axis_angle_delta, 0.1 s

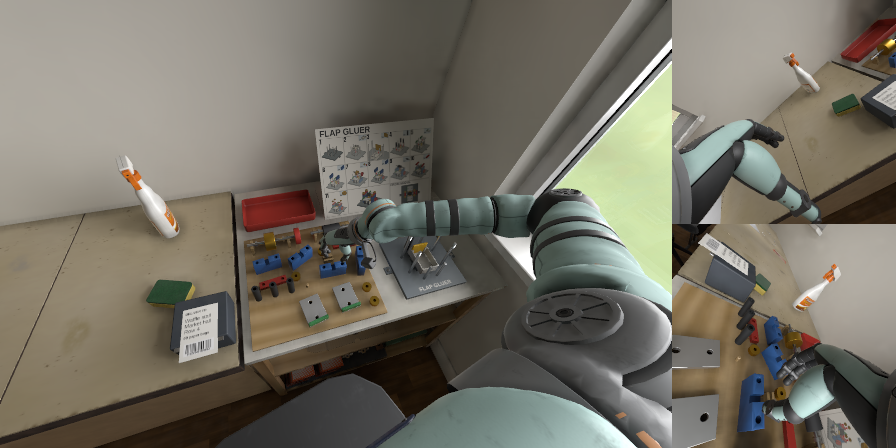R 435 -228 823, 0 -1 -100, 77 64 0, 32, tips 13 17 105, 18 62 105, 3 62 105. L 338 395 1030, -1 0 -100, -100 0 1, 81, tips 13 10 103, 18 -89 104, 3 -90 105. Base. Head -27 44. Camera 118 -38 1386, 56 -33 -76, -46 -89 5

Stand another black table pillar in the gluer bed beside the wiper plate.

right position: 0.4 5.8 -1.0; rotation: 0.00 0.02 -1.00 2.5; gripper: 3.2; thumb: 0.0 0.0 0.0; index: 0.0 0.0 0.0; middle: 0.0 0.0 0.0
left position: 0.0 0.0 0.0
base: 0.0 0.0 0.0
